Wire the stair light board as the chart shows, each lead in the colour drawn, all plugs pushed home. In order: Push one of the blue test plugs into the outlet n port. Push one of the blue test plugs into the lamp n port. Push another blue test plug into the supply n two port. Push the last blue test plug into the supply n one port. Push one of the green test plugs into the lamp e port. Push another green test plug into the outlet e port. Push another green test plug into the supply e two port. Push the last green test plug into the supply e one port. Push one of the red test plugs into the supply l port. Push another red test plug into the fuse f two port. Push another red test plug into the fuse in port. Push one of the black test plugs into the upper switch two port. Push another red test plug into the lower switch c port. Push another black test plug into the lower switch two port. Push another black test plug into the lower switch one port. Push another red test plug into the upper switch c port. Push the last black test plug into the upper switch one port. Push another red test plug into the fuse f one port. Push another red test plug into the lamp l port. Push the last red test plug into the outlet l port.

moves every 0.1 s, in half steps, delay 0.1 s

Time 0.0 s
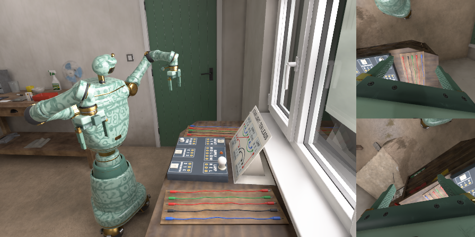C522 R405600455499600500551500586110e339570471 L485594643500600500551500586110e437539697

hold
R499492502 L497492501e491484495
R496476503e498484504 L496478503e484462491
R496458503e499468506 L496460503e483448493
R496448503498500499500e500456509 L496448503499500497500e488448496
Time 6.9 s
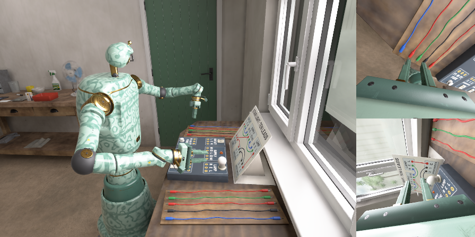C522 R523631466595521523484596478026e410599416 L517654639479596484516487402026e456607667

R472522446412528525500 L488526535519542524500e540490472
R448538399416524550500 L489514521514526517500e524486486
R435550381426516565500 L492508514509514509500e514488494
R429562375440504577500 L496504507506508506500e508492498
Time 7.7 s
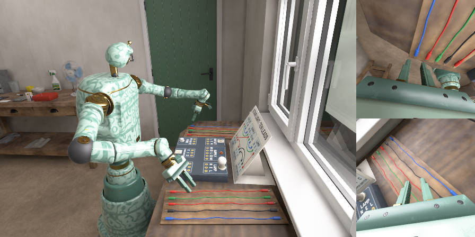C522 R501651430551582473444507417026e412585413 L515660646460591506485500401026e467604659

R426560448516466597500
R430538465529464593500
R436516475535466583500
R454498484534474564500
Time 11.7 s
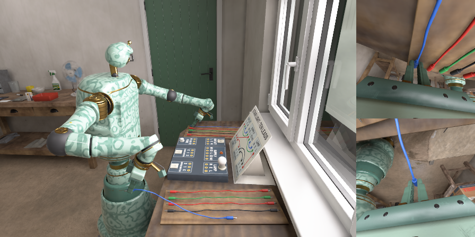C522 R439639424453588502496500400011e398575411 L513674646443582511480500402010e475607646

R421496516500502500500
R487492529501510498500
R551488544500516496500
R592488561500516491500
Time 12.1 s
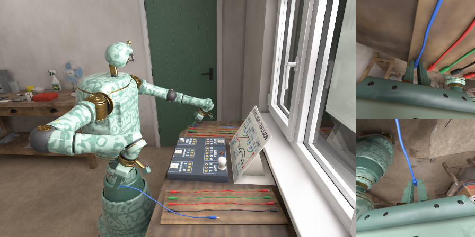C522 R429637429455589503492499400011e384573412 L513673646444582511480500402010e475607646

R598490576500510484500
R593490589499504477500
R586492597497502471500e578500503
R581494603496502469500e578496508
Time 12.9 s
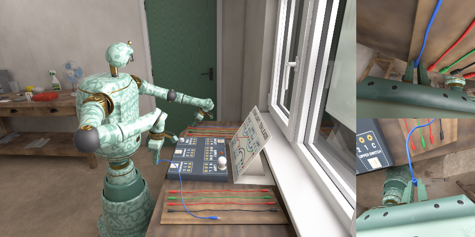C522 R466635466490599501485499401011e418576414 L513674646443582511480500402010e475608646

R592502595495500454500
R596502595496500452500
R597504593494498452500
R599506590494498449500
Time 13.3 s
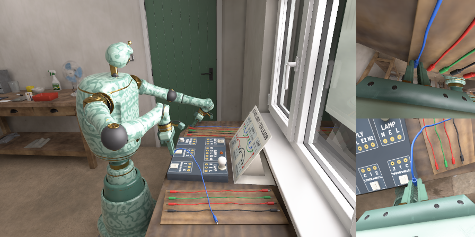C522 R488636488524597496485499401011e442580425 L513674646443582512480500402010e475608646

R604508586493500446500
R609512577493500442500
R612518563492500439500
R607536526493500437500
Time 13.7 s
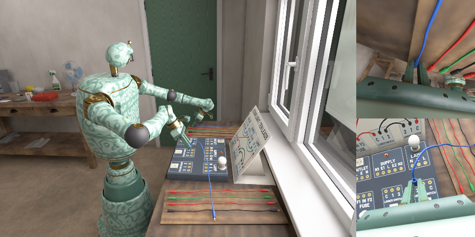C522 R507639502555583491485499401011e454586437 L513674646443582511480500402010e475608646

R593554489493500442500
R562560474494498456500
R534552480496496473500
R513538489498498487500
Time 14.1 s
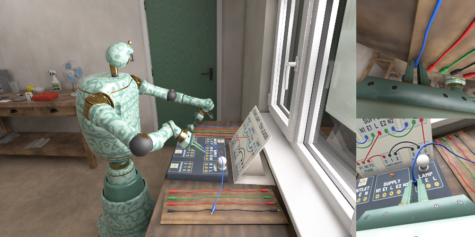C522 R524649501579560488484500401011e455599443 L513674646443582512480500402010e475608646

R503526495498500495500
R499516497
R499510497
hold
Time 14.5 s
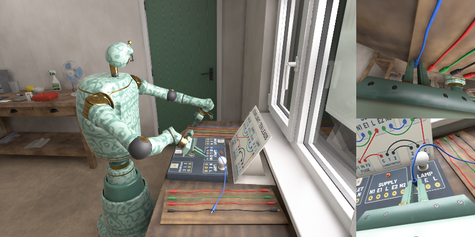C522 R525654500582556488485500401011e453603443 L513674646443582511480500402010e475608646

hold
R500500500
hold
hold
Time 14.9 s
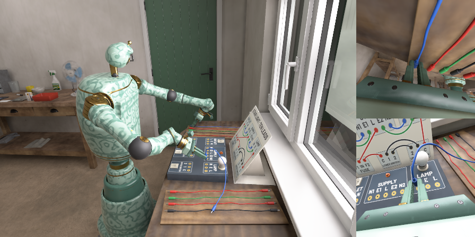C522 R525655500582556488485500401011e453603443 L513674646443582511480500402010e475608646

R498502499
R499512497499500502500
R502522496498500504500
R503518499
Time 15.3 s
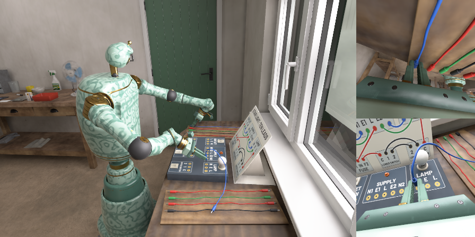C522 R525656500581557487485500401011e453603443 L513674646443582511480500402010e475608646

R500512500
R497512501
R497516501
R500514500
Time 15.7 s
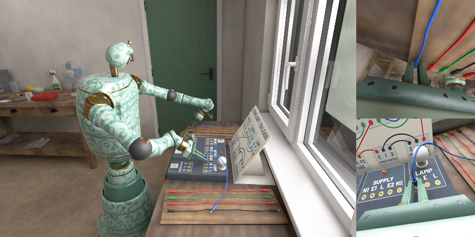C522 R525660500581557487485499401011e453605445 L513674646443582511480500402010e475608646

R500510500
R498508499e504496502
hold
hold
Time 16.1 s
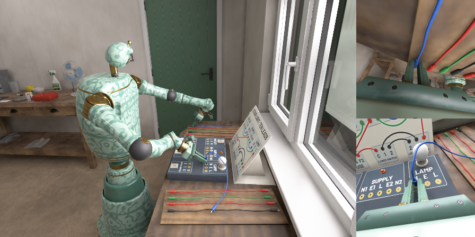C522 R525661500581557487485499401011e453605445 L513674646443582511480500402010e475608646

hold
R500512500499500502500
R500524500
R500526500
R500524500
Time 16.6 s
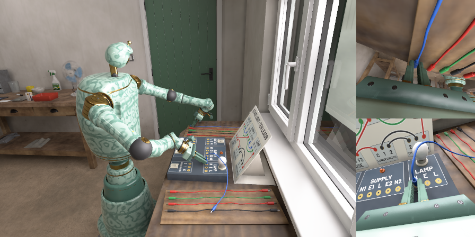C522 R525662500582556487485499401011e454606445 L513673646444582511480500402010e475608646

R498518499
hold
hold
R500510500 L498474499
R500502500502500505510 L496444500
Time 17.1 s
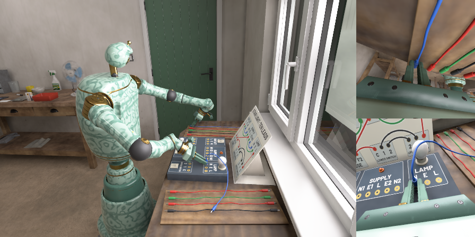C522 R525663500582556487485499401011e453606446 L513674646443582511480500402010e475608646

R500502500502500505508 L486416504499502497500e483434566
R500500500 L470400504498500495500e475410580
L448398508497498494500e453414586
R496492500 L432406509496498491500e437430584
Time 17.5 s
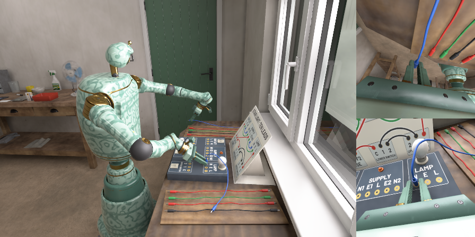C522 R526664500581558487485499401019e454606446 L510659647446584512479501402010e471596659

R476474503501500510500 L415428511496500491500
R455454503505504516500 L399446514497500494500
R446444487524528515500 L389462515
R449444468541554508507e479498475 L386474518498498499500
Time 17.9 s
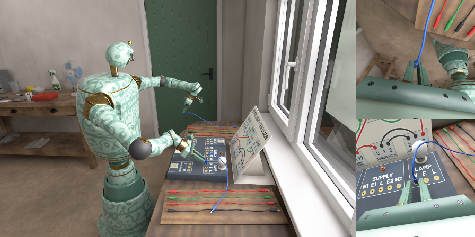C522 R519657500576564487482501402019e452603442 L491642650453588510479500402010e450582678

R459454453549572502500e476508480 L384484517
R467464448553580494500e475516487 L384488517
R473472445551584489500 L395492514
R478476445549584485500 L417494507500498500500
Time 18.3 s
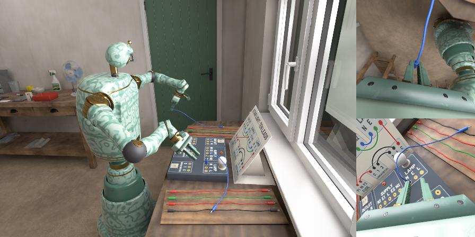C522 R512649492567570477443529423026e448605438 L471639653454588510480500402010e435575685

R480478444548584483500 L477490479499496497500
R483482443547584480500 L537488445498492495500
R486484442544586478500 L570488417499492490500
R487486443542586477500e488510496 L573490403497496485500
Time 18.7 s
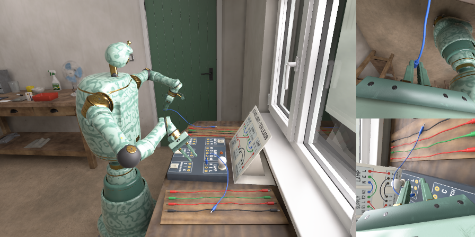C522 R508644481558573464419556482026e443609437 L465637649456589508483500401010e431573686

R486488445541586474500 L564490394496498478500
R490492447539586473500 L555492386496500473500
R498496449538586475500 L548496381495500468500
R506502451537586474500 L547498380494500465500e574522456
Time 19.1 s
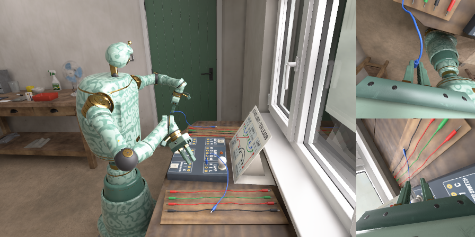C522 R505642470546576454439565546026e440611436 L478635627469595506485501401010e448581679

R515506451535586473500 L550498382493500462500
R519510451533586472500 L553498381492500459500
R526512452531586471500 L557502381491500457500
R529514454530588470500 L563504384491500454500
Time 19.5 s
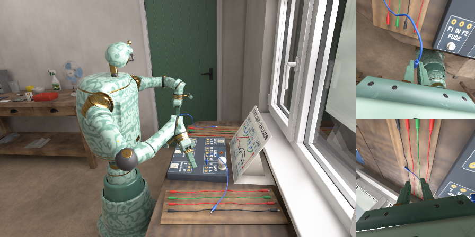C522 R508643459531581450493554584026e441611437 L489635602494600502485501401010e465586668

R534514455528588470500 L566504386492500452500
R534516455525588470500 L570506388493500451500
R536520454523588469500 L573508390492500448500
R539522453521588470500 L577510391491500445500
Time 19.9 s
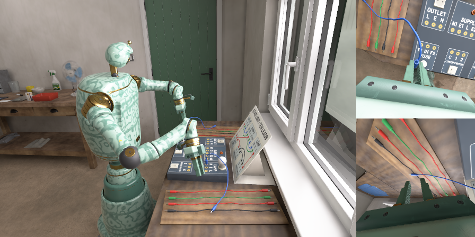C522 R516647448515587452563529572026e446611441 L504636575530595496485501401010e480596647

R541524454518588471500 L584514400491502441500
R539526453515586472500 L591522415490502438500
R533526456512570477500 L594542453490500438500
R523524462508550481500 L587558490490500442500
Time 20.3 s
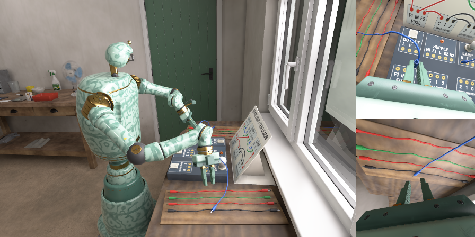C522 R523652439504590457596509528026e451610446 L520640558561579492486501401010e482605634

R512520473504526488500 L561560510493502458500
R505516482500508496500 L534552514497504476500
R499510488 L513538509499502488500
R498506495 L504526505
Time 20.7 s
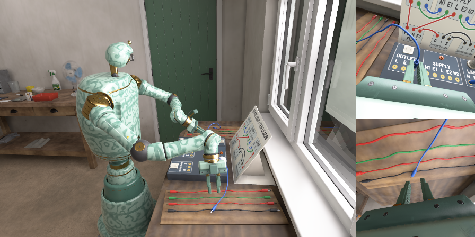C522 R526657433501591460600501505026e453609448 L533652557581557488485500401010e477613635

R497502496 L501516503
L499508502
L499504502
hold
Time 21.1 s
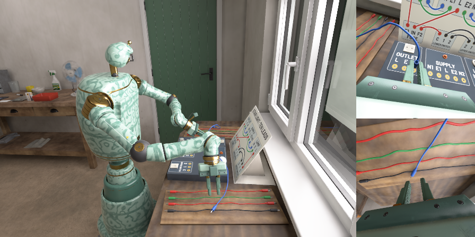C522 R526658432502591459600500505026e453609448 L534655557582556488485500401010e477614635

hold
hold
hold
hold
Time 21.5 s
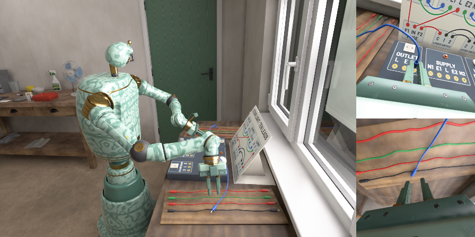C522 R526658432502591459600500505026e453609448 L534655557582556488485500401010e477614635

hold
R497528480482508499519 L498508499
R495558463466514500500 L497518496
R495568468469512499500 L499522497
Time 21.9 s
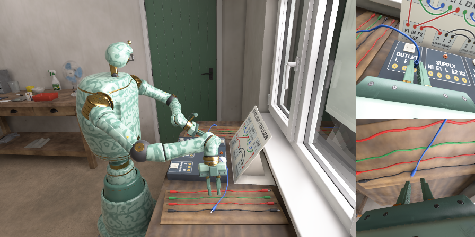C522 R526660431501589455600500503027e453610449 L533656557582556488485500401010e477614635

R497558485483506498500 L500520500
R497544494 L498514499
R498528499 L497512501499500502500
R500514500
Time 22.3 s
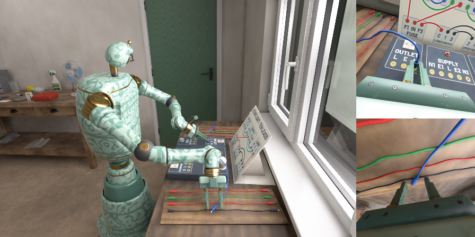C522 R525672426498582443600500497045e455612454 L534660556582556488485500401010e476615634

R500516500
hold
R500514500
hold
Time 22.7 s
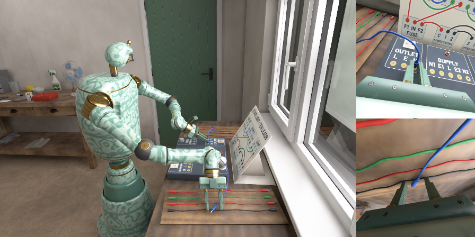C522 R525673426498581442600501498045e456612455 L533660557582556487485499401010e476615634

L500506500
hold
hold
hold
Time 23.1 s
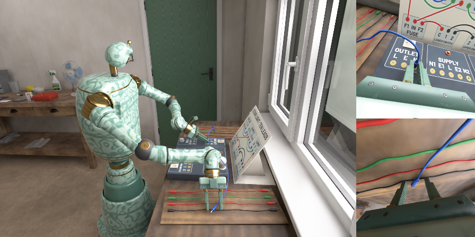C522 R525673426498581442600501498045e456612455 L533661557582556487485499401010e476616634

hold
R497506501501500498481 L500514500
R497500501501500498460 L500524500501500503500
R499498502502500496460 L499526502
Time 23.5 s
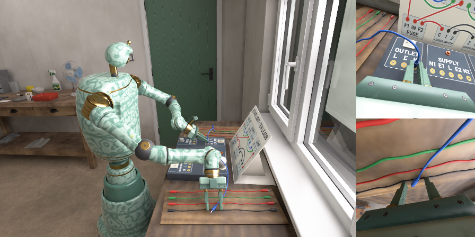C522 R525672426498581442600501498041e456612455 L533661556582556487485499401010e476616634

L499526502502500505500
R502500501
hold
hold
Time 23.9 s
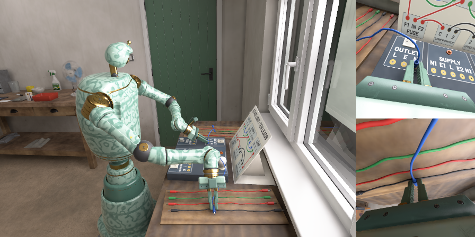C522 R524672427499582442600500498011e455613454 L534662556582555487485500401010e476616633

hold
hold
hold
R503502499
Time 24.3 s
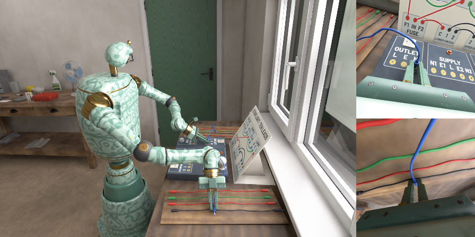C522 R524672427499582443600499498011e454613454 L534662556582555487485500401010e476616633

hold
hold
R500472500 L497510501
R499440502501498503500e492488473 L497502501502500505510
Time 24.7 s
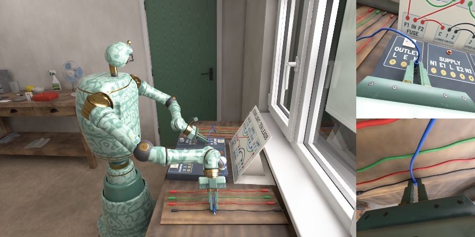C522 R525672427499582442600500498011e455613454 L533662556582555487485500401010e476616633

R497408510500482509500e488484464 L497500501502500505509
R495396522498464517500e489482467
R498404538496440528500
R501426548494424536500 L496494500499500502500
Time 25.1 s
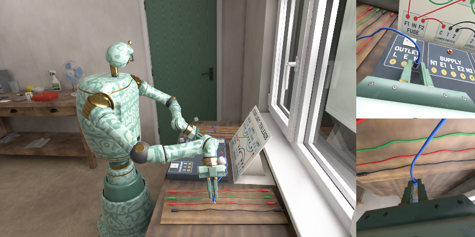C522 R524656429502582442599505511011e452611447 L533662557581557488485500401019e476616634

R505442555490414540500 L476476503501500510500e506486510
R505450555489412542500 L456454510499496518500
R504454556487414541500 L451442532481472522500
R504458559486414538500 L459444555461444522506
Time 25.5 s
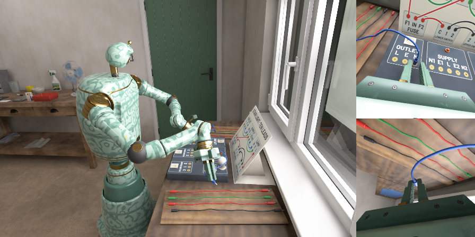C522 R525643439514581442572531562011e451608444 L529658557577562488486499401019e477614635

R506462560483414536500 L473454567449426518500
R506466560480414537500 L484464571446420512500
R506468560478414536500 L493472571445416505500
R505472562477414535500 L496476571446416503500
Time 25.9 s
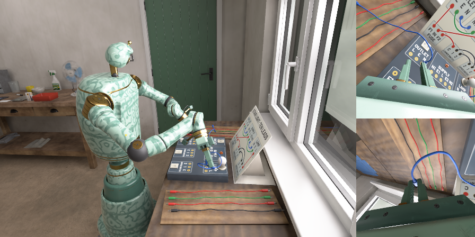C522 R526635452527579446513553584011e452605443 L523648570571571500533468411025e471619640

R506474565473414533500 L499478570445414500500
R507476567471416532500 L500482571447414497500
R507478572470416530500 L505486571450414496500e470528497
R508480575469414529500 L508490570451414494500
